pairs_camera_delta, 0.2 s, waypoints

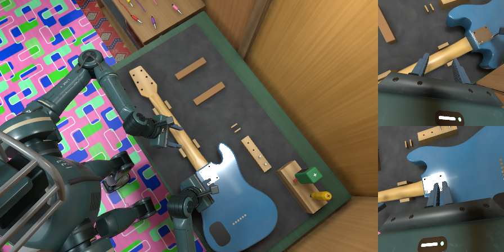R 72 206 974, 47 -13 87, 56 80 -18, 8. L -40 42 1025, 64 23 73, -7 97 -25, 56. Base. Camera 1128, 0 -24 -97

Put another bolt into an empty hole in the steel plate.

R: position x=+0 y=+1 z=+3 grip=-2 | L: position x=+0 y=+0 z=+0 | base forward=+0 left=+0 turn_left=+0.0
